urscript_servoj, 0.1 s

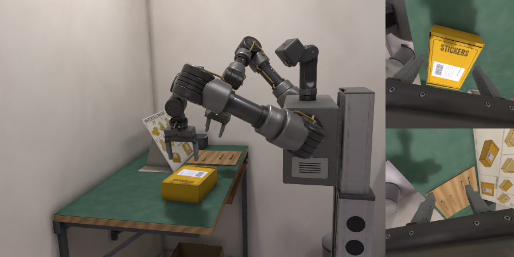R joints 142 18 -123 129 -71 17 109, 461 -231 201, 29 -29 -91, 93 -12 34, 60. L joints 122 24 -107 104 -67 30 78, 504 125 178, -2 -19 -98, 100 -10 0, 95. Torso joints 656. Base. Camera 97 1395 553, 27 -94 -20, -96 -27 -4
servoj([2.4782, 0.3077, -2.1452, 2.2484, -1.2365, 0.2946, 1.8977]) # right
rq_move(116) # right
servoj([2.1291, 0.4208, -1.8696, 1.8167, -1.1775, 0.5286, 1.3683]) # left
rq_move(34) # left
set_torso([0.656])
set_base([0.000, 0.000, 0.0000])

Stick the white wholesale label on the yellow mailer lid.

servoj([2.4748, 0.3080, -2.1466, 2.2512, -1.2357, 0.2899, 1.9006]) # right
servoj([2.1633, 0.5295, -1.9155, 1.7737, -1.1795, 0.5907, 1.2260]) # left
rq_move(24) # left
set_torso([0.657])
set_base([0.000, 0.000, 0.0002])
